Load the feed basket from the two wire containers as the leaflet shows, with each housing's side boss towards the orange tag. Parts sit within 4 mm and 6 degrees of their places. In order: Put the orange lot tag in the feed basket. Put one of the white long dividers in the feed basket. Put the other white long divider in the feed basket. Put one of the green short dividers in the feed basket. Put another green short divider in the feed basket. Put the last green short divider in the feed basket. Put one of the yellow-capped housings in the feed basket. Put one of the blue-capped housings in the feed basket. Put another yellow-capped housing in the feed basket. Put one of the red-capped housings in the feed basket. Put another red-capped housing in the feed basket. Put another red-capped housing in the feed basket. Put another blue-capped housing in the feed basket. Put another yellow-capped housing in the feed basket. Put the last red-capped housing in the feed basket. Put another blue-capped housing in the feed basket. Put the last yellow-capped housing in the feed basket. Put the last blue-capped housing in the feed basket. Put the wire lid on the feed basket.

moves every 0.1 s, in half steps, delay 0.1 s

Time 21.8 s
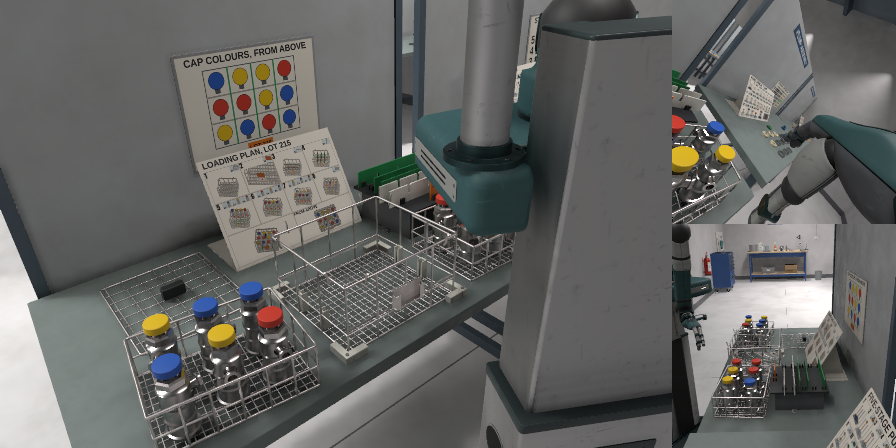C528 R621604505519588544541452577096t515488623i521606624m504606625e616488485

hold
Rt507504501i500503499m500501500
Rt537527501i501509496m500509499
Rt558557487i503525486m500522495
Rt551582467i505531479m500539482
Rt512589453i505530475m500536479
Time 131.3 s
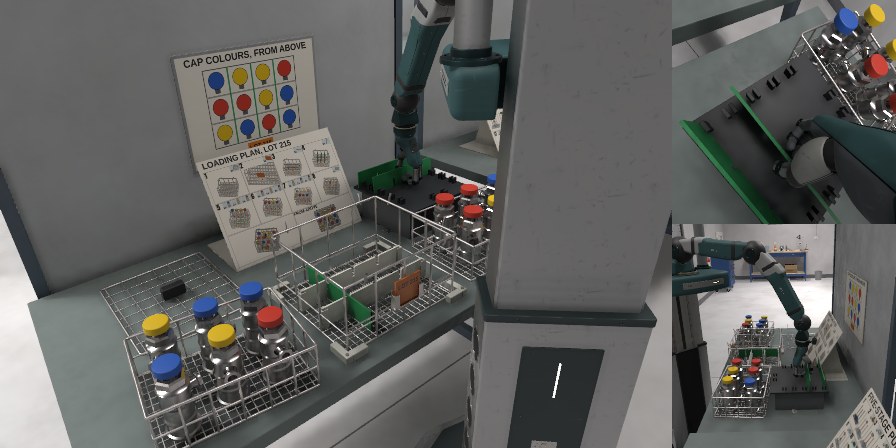C528 R545641598457580543557560444003t518553619i523570597m505571603e568510541

Rt503513491
Rt503512491
Rt503512491
Rt503512491m500499500
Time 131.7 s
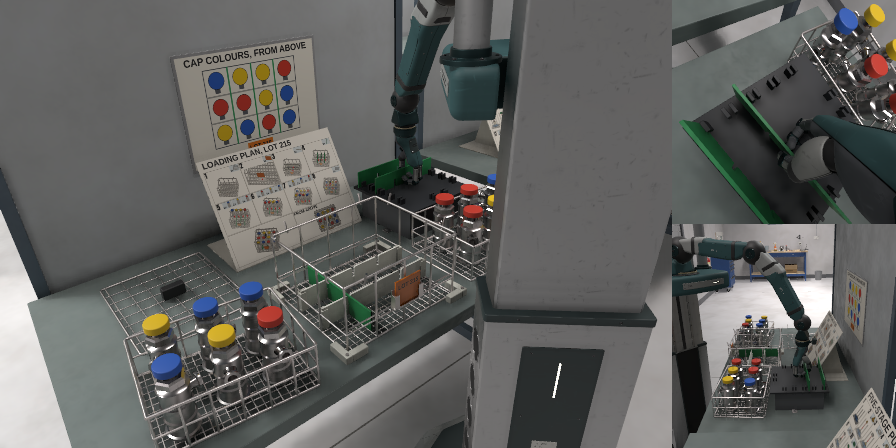C528 R545641598457580543557560444000t520561614i523571597m505572603e568510541

Rt502512491
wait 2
R500498500
R500492500
R500482500
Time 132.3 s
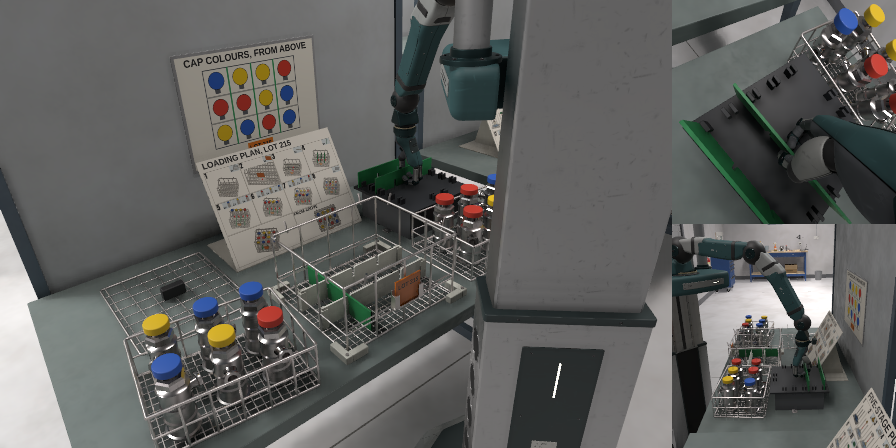C528 R545641598457580543557560444000t520561614i523571597m505573603e568509541

R500470500
R500452500
R500436500
R500426500
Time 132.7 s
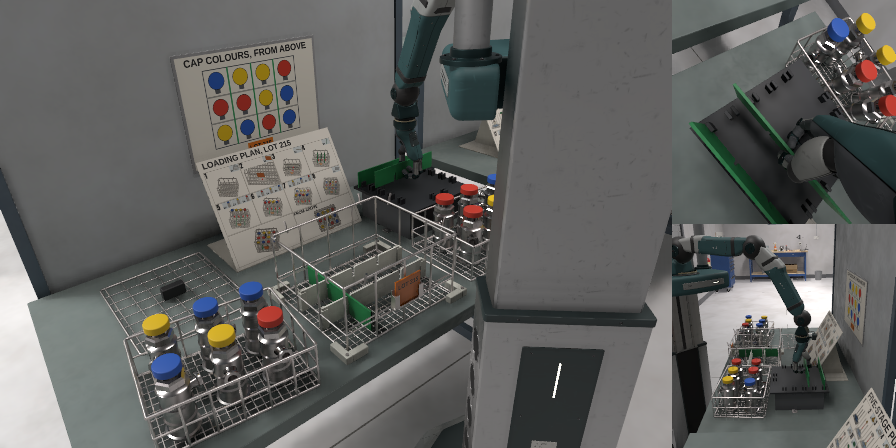C528 R545632598457580543556561444000t520561614i523571597m505573603e568499541

R499422496500498500500
R495432480500494500500
R489448462500488500500
R482468442500482500500
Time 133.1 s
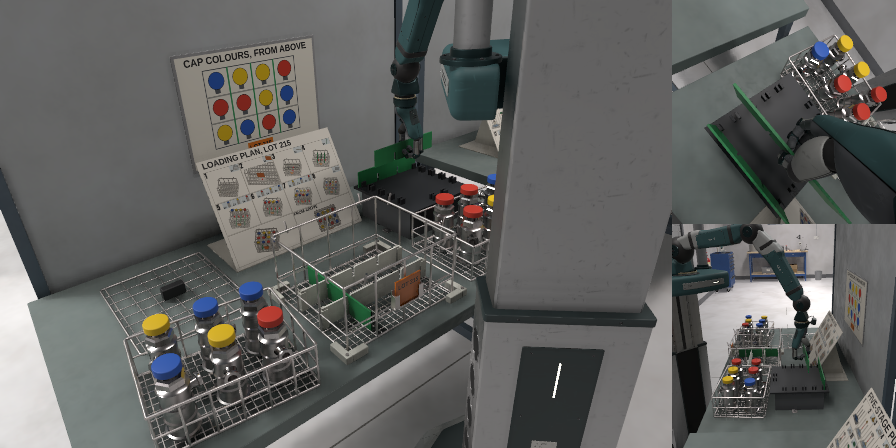C528 R544617595456579542558561446000t520561614i523571597m505573603e567484538

R476484424500476500500
R472494413498470500500
R471500408498468500500
R472502406500468500500
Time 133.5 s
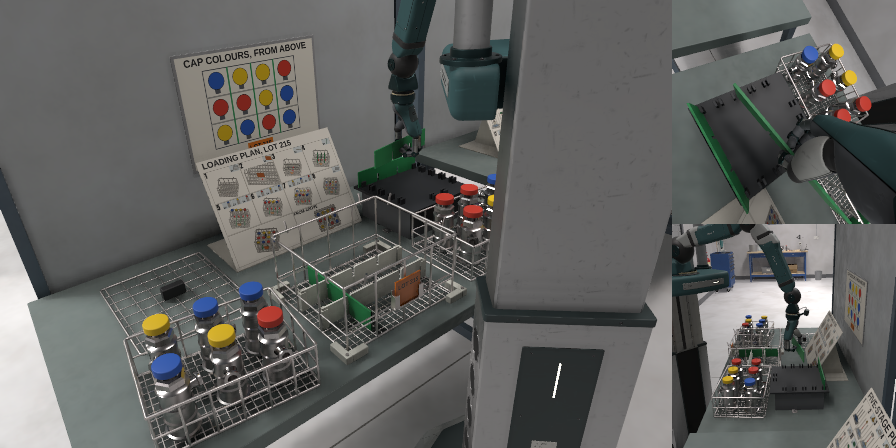C528 R538614577449579532568561458000t520561614i523571597m505573603e562476532

R472500406500466500500
R472500406500466500500
R470500406500464500500
R470500406500462500500
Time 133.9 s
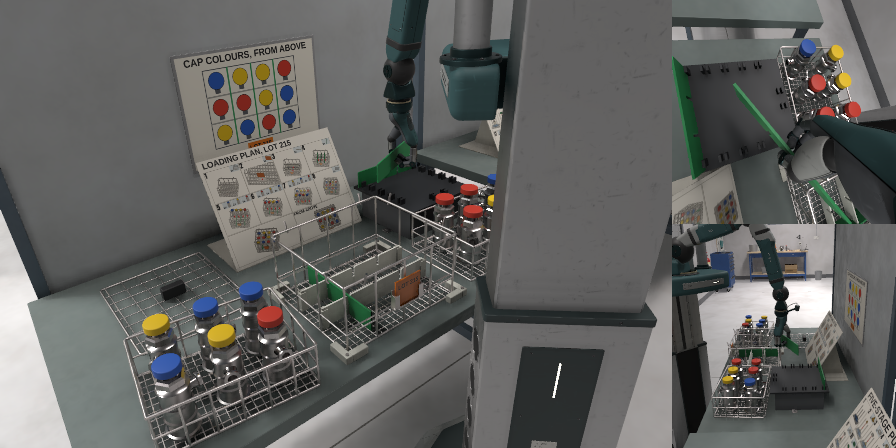C528 R532614556442579519576561477000t520561614i523571597m505573603e554471525

R469498408500462500500
R471500408500462500500
R472500406500460500500
R469500408500458500500
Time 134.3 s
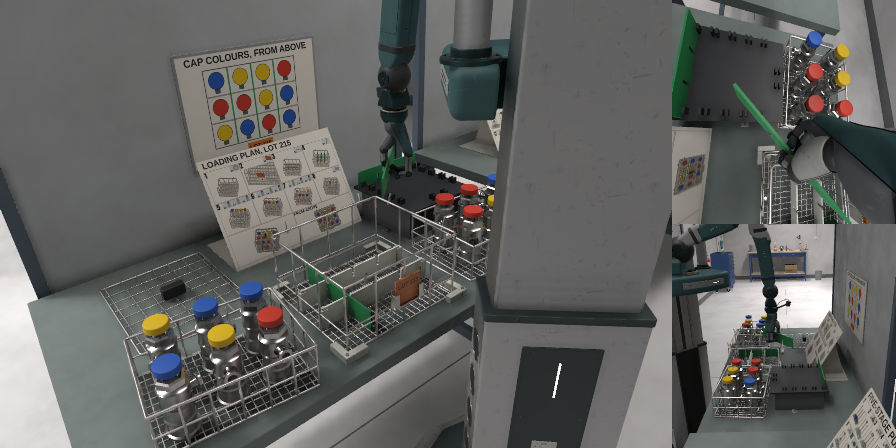C528 R525614535439579501579561500000t520561614i523571597m505573603e545468516

R469500408500458500500
R469500408500458500500
R469500408500456498500
R467500407500454500500
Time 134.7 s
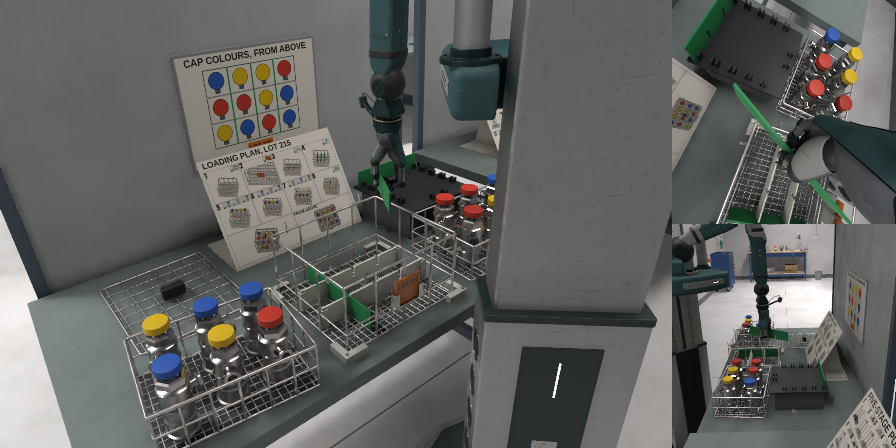C528 R518614514442579482575561525000t520561614i523571597m505573603e536468504

R467500407500454500500
R469500410500454500500
R469502416500456500500
R476506432500466500500
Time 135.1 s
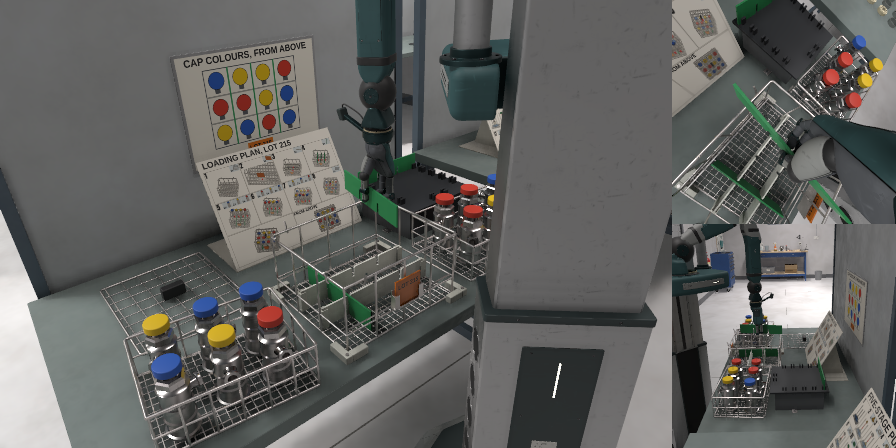C528 R511614493451579463562561550000t520561614i523571597m505573603e529468490

R483508451500476500500
R492506473500486500500
R496504491500494500500
R499502498
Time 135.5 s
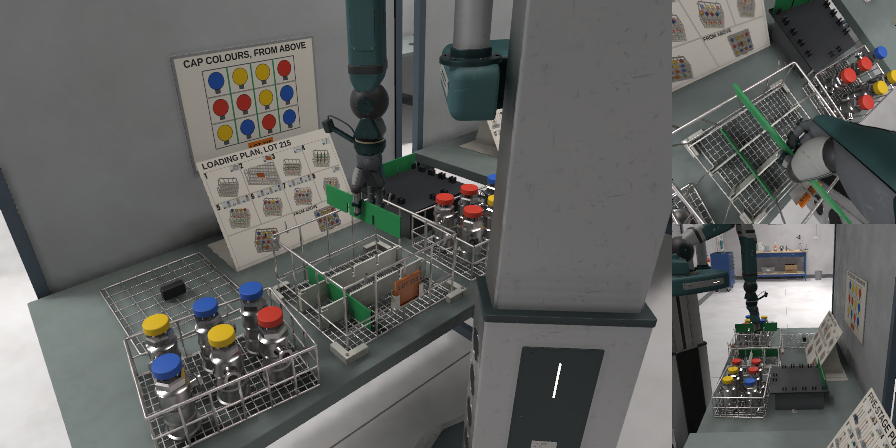C528 R508616484458579456554561559000t520561614i523571597m505573603e526469485

hold
hold
hold
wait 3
R500504500500502500500
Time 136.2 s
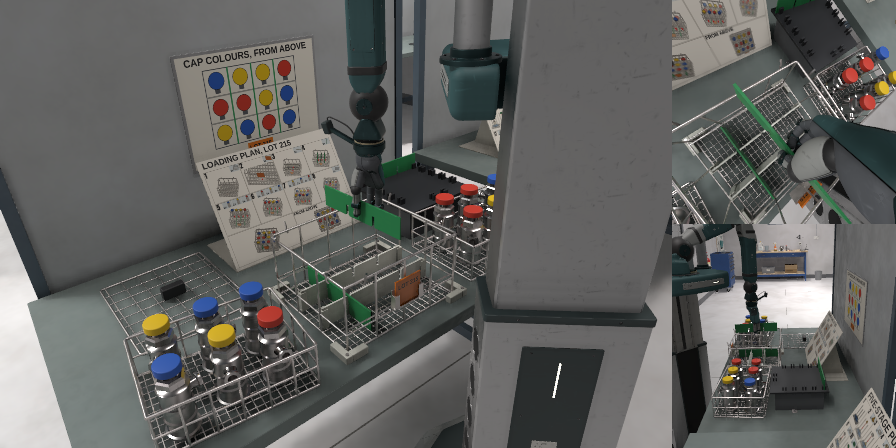C528 R508616484458579456553561559000t520561614i523571597m505573603e526469484

R502510500500504500500
R502520500500506500500
R502530500500508500500
R500540500500506502500
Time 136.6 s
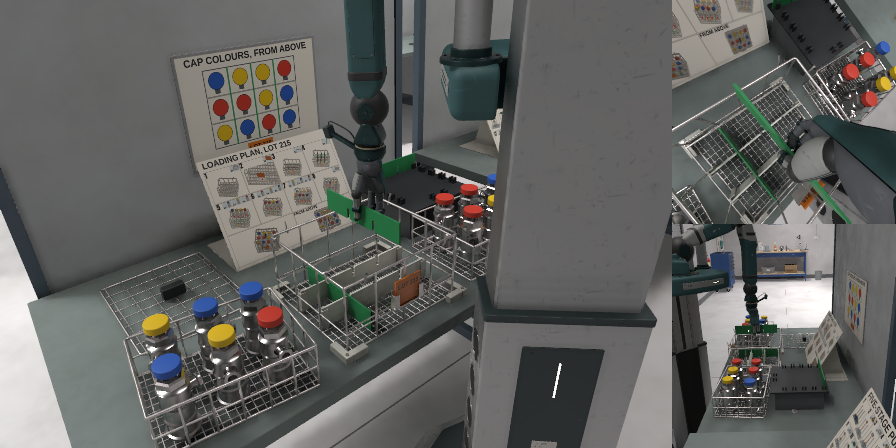C528 R508621484456579458556561557000t520561614i523571597m505573603e524473485

R500548500
R500556500500502500500
R502562500
R502566500
